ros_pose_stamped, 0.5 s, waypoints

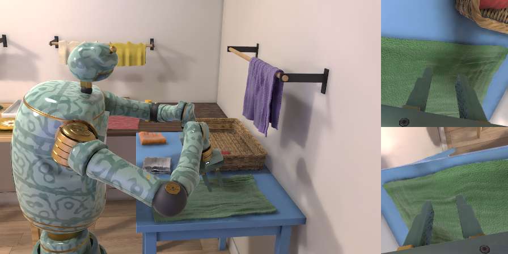R 540 -139 117, 37 1 -93, -93 1 -37, 32. L 538 105 116, 37 -1 -93, 93 0 37, 33. Base. Camera 263 -1225 715, 16 93 -33, 99 -15 4
right_pose: {position: {x: 0.5401, y: -0.1391, z: 0.1170}, orientation: {x: -0.693, y: 0.696, z: -0.129, w: 0.136}}
right_gripper: {position: 0.0321}
left_pose: {position: {x: 0.5379, y: 0.1052, z: 0.1163}, orientation: {x: 0.696, y: 0.693, z: 0.131, w: 0.136}}
left_gripper: {position: 0.0330}
base: {forward: 0.0000, left: 0.0000, turn_left: 0.000}

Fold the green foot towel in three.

right_pose: {position: {x: 0.3753, y: -0.1447, z: 0.0854}, orientation: {x: -0.704, y: 0.708, z: -0.041, w: 0.045}}
left_pose: {position: {x: 0.3739, y: 0.0989, z: 0.0841}, orientation: {x: 0.708, y: 0.703, z: 0.042, w: 0.045}}
base: {forward: 0.0001, left: 0.0000, turn_left: 0.000}
